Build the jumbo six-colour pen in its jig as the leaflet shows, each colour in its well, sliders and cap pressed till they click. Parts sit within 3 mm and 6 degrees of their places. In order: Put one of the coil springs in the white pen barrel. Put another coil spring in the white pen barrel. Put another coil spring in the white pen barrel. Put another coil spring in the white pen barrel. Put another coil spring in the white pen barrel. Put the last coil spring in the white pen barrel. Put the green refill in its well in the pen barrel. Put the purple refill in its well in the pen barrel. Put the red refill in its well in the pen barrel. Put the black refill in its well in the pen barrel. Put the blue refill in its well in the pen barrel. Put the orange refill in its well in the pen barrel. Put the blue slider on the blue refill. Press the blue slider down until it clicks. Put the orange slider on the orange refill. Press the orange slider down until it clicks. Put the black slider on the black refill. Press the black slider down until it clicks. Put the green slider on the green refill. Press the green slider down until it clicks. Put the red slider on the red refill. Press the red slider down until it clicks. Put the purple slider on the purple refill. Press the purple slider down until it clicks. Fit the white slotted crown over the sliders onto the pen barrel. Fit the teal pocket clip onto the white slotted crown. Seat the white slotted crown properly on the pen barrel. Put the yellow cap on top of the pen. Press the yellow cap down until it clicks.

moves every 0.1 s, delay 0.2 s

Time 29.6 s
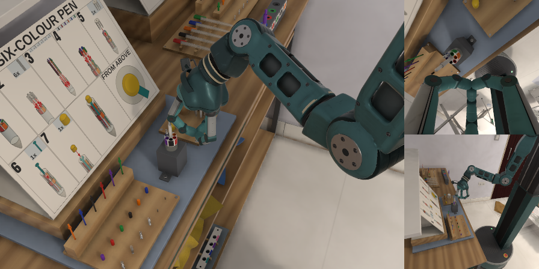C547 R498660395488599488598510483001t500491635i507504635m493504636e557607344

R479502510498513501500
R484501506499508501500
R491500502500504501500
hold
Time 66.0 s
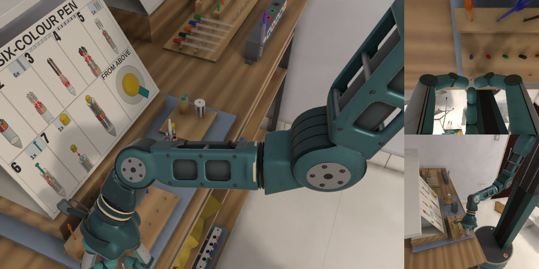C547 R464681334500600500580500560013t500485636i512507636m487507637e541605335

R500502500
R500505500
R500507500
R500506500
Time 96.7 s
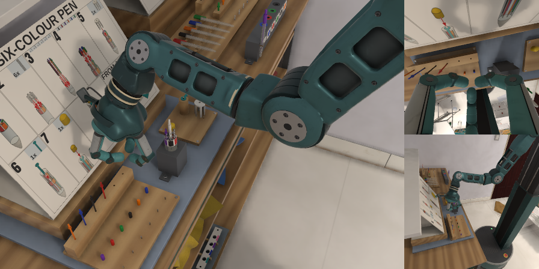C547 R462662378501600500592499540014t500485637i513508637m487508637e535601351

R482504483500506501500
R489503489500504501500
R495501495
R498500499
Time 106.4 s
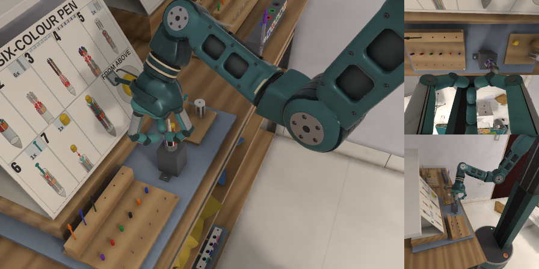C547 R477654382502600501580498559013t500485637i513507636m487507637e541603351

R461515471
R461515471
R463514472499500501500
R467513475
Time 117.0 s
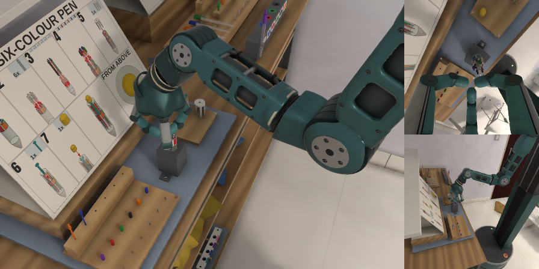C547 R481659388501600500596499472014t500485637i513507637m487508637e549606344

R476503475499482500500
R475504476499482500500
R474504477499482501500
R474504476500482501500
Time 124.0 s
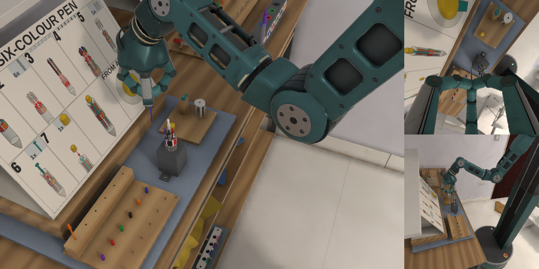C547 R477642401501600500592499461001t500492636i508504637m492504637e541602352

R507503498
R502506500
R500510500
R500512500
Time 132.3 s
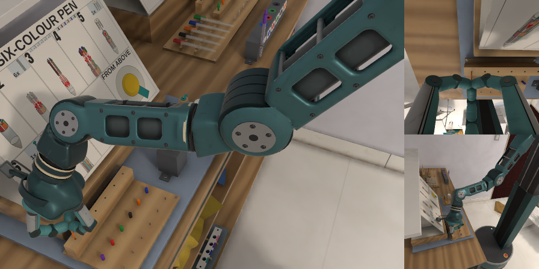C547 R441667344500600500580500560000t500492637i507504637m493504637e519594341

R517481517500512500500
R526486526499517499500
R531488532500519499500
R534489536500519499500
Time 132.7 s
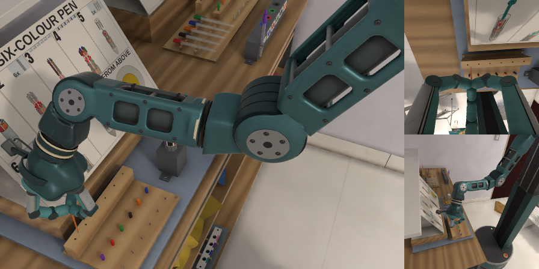C547 R446657349499600500587500549000t500492637i507504637m493504637e528599342

R536489537500519499500
R536489537500519499500
R536490538501519499500
R536490538501519499500
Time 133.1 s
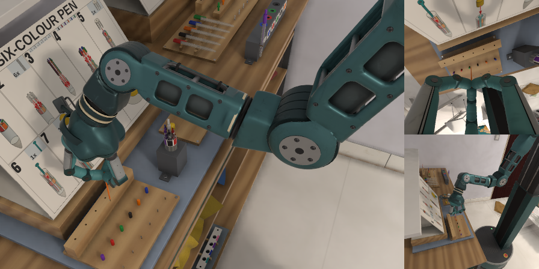C547 R461652365500600499598500522000t500492637i507504637m493504637e540604343

R536489538501519499500
R536489538500519499500
R536490539500519499500
R533490539501519499500
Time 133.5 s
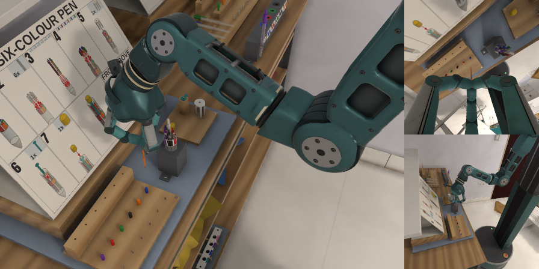C547 R476647381501600500600499493000t500492637i507504637m493504637e547605344

R529491537501518499500
R522492531500514499500
R515494522500509499500
R508497512501505500500
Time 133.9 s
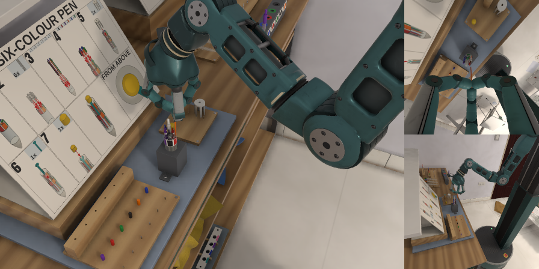C547 R490643398501600499594499466000t500492636i507504637m493504637e550605347

R503499504501502500500
R500500500
hold
hold
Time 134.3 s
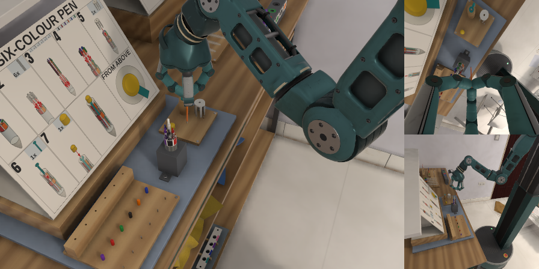C547 R493642402501600500592499460000t500492636i507504637m493504637e550605348

hold
hold
hold
R497500498
R493501497
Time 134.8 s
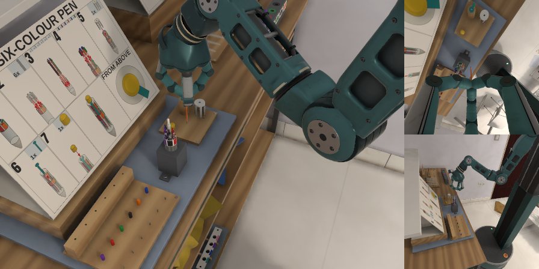C547 R493642402501600500592499460000t500492636i507504637m493504637e550605348

R488501495
R485501494
R486501494
R490501496
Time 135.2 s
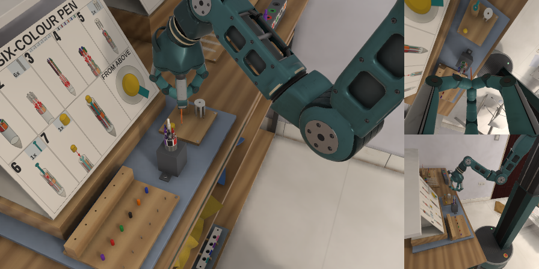C547 R488642400501600500592499460000t500492636i507504637m493504637e548605349

R496503498
R499505500
R500509500
R501511500
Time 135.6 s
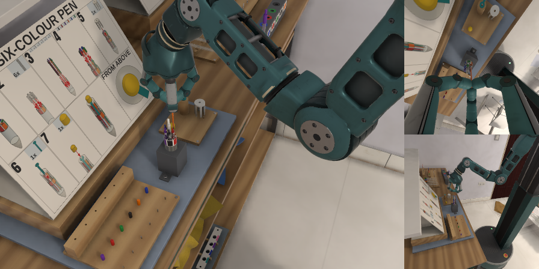C547 R486643399501600500592499460000t500492636i507504637m493504637e547605349

R501512499
R500511500
R500507500
hold
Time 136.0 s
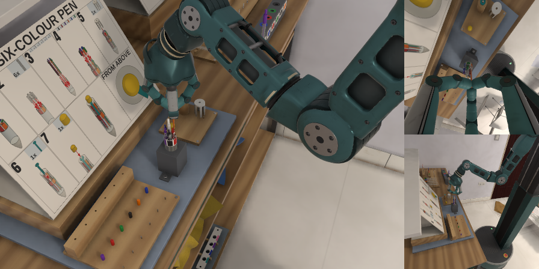C547 R486648399501600500592499460000t500492636i507504637m493504637e548605348

Rt500508494i487493488m513494489
hold
hold
R500504500
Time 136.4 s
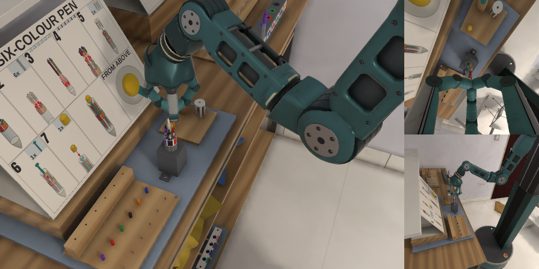C547 R486649399501600500592499460000t500492637i507504637m493504637e548605347

R500508500
R500510501
R499510502
R499511502
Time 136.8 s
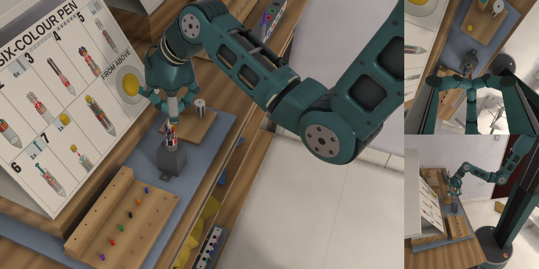C547 R486652399501600500592499460000t500492637i507504637m493504637e548605347

R500512501
R501512500
R501509500
R500505500
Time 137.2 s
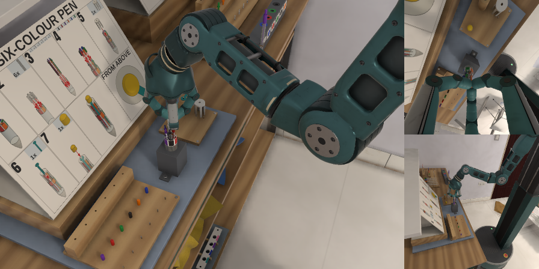C547 R486657400501600500592499460000t500492637i507504637m493504637e548605347

Ri486493488m513494489
Ri486493488m513494489
Ri486493488m513494489
Rt500506496i489495491m510495492
Rt500502498i496498497m504498497
Rt500499500i501500500m499500500
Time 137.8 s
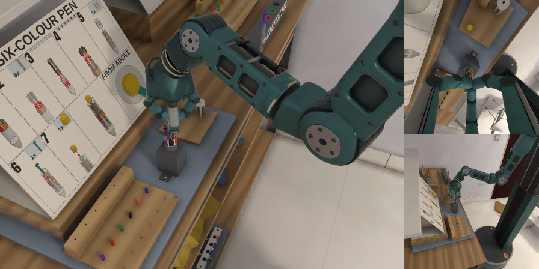C547 R486658400501600500592499460000t500492637i507504637m493504637e549605347

Rt500498500i501501500m499501500
Rt500498500i502501500m498501500
Rt500497500i503502500m497502500
Rt500495500i505503500m495503500
hold
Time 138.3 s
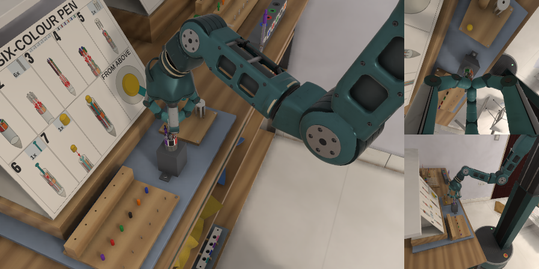C547 R486658400501600500592499460005t500489637i509505637m491505637e549605347

hold
hold
R500499500500499500500i500500499m500500499
R501495502500496500500t500501500
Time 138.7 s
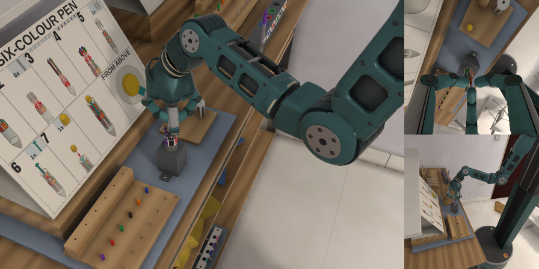C547 R486658400501600500592499460014t500485637i513508637m487508637e549605347

R502490503500491500500
R499486501500487500500
R495485498500483500500
R489488492500482500500
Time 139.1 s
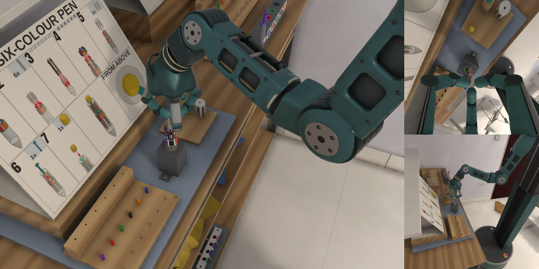C547 R486654400501600500596499472013t500486637i513507636m487507636e548605348

R484493487500482500500
R482500483499482500500
R482505482499482500500
R484512482500482500500
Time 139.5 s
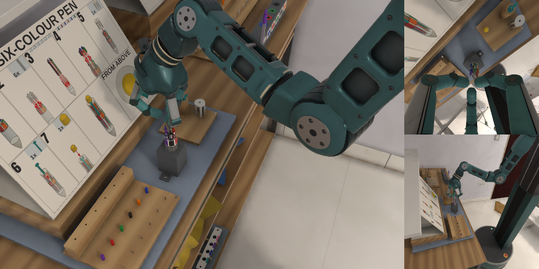C547 R480651395501600500600499498013t500486637i513507636m487507636e545604350

R487518482500482501500
R490525483499483501500
R492530483499483500500
R493535484500482500500
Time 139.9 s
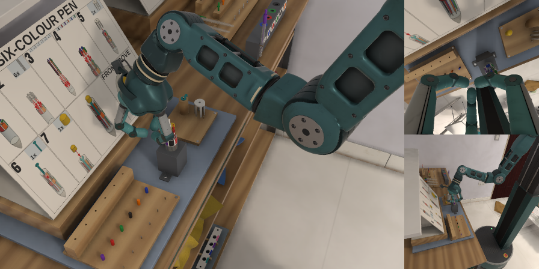C547 R474659387501600500597499525013t500486637i513507636m487507636e542603350

R495539484500482501500
R496539485500483501500
R496535487500485501500
R497526491500489501500
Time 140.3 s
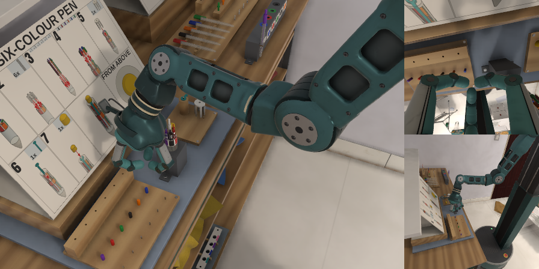C547 R472673381501600500588499547013t500486637i513507636m487507636e540602351

R498517494500493500500
R499508498
hold
R500499500500500501500
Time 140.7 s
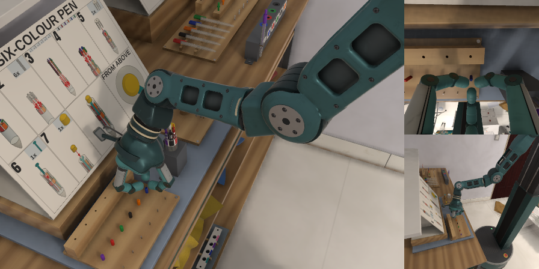C547 R471683378501600500580499559013t500486637i513507636m487507636e535600353

hold
hold
R500503500
R500507500
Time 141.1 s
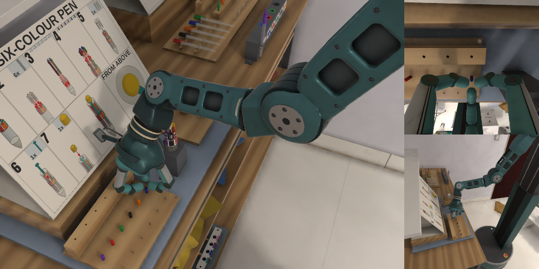C547 R471683378500600500580500560013t500486637i513507636m487507636e535600353

R500508500
R500507500
hold
R501501500
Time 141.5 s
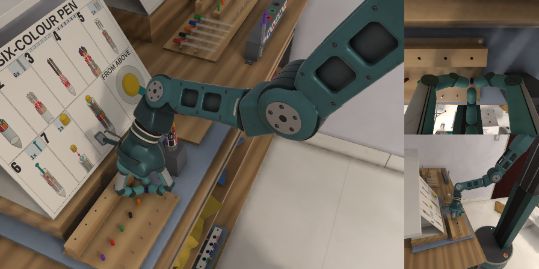C547 R471686378500600500580500559013t500486637i513507636m487507636e534599354

hold
Rt500505500i496498500m504498500
R500500500
Rt500505500i496498500m504498500
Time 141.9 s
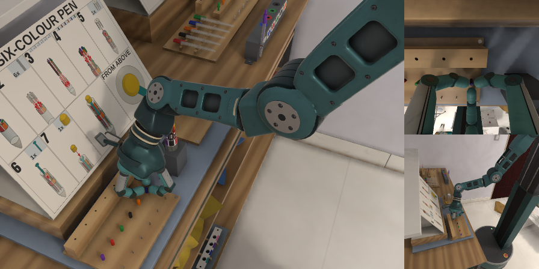C547 R471686378500600500580500559011t500487637i512507636m488507636e534599354

Rt500505500i496498500m504498500
Rt500505500i496498500m504498500
Rt500500499i498499500m502499500
Rt500502497i497498497m503499497
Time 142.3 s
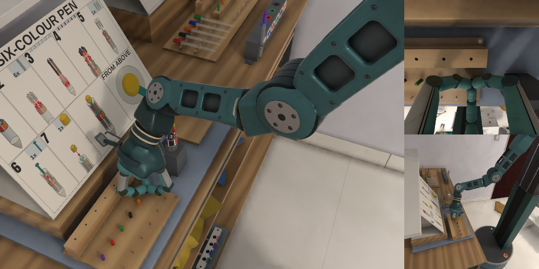C547 R471686378500600500580500559002t500492637i509505637m491505637e534599354

Rt500504496i495497495m505497495
Ri494496494m506496494
Rt500505497i493496494
Rm507496494
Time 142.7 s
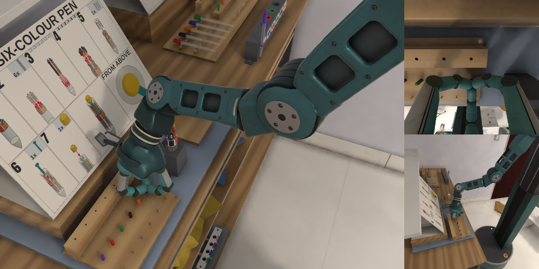C547 R471686378500600500580500559002t500492636i508505637m491505637e534599354

hold
R500497500
R500492500
R501487501500505499500
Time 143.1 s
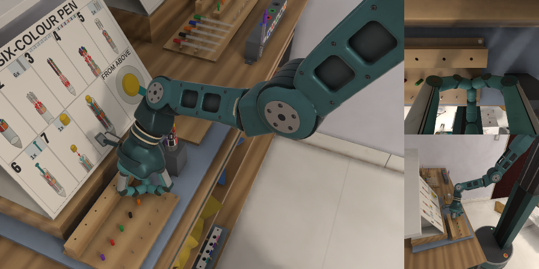C547 R471686378500600500580500559002t500492636i508505637m491505637e534600354

R503482502500512498500
R504479501500516498500
R505479502501517498500
R505480502501518497500
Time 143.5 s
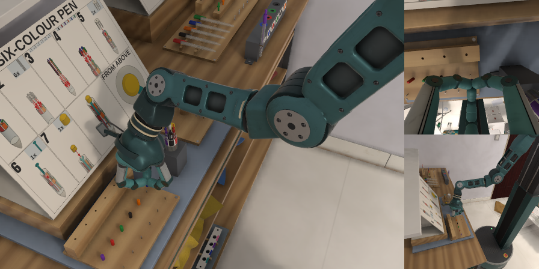C547 R472679378502600500588498547002t500492636i508505637m491505637e538602350

R505480503500518497500
R505480503500517497500
R506481503500517497500
R506481504501518498500
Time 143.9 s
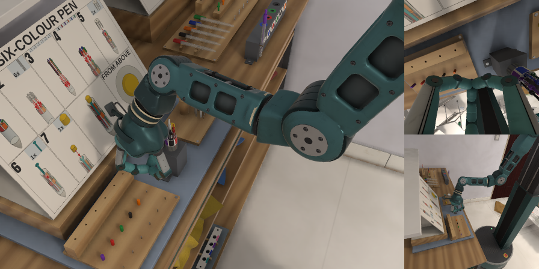C547 R474671379505600500597495526002t500492636i508505637m491505637e542604347

R507481505501518498500
R507481506500518497500
R506482508500517497500
R506483510500517497500
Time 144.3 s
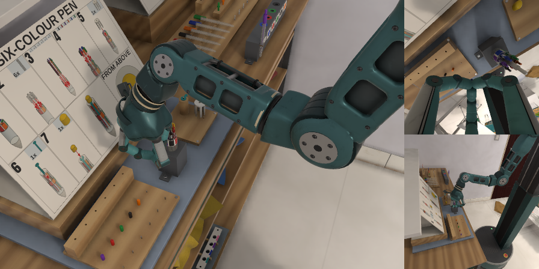C547 R477662381509600498600491496002t500492636i508505637m491505637e545605345

R507483511500518497500
R507484510501516497500
R506488507501513498500
R503492504500508498500
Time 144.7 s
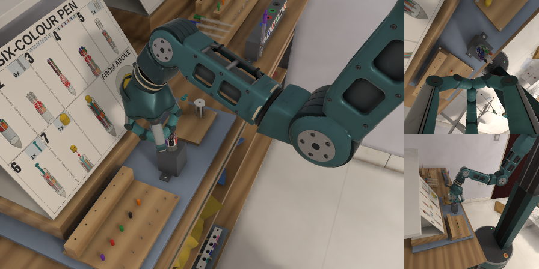C547 R480655385512599496596488473002t500492636i508505637m491505637e544604346

R501497502500503499500
hold
hold
Rt500504498i492496494
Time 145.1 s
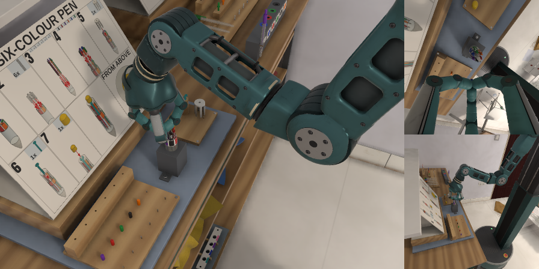C547 R481652387513599496592486464002t500492636i508505637m491505637e543604346

hold
hold
hold
R500500504
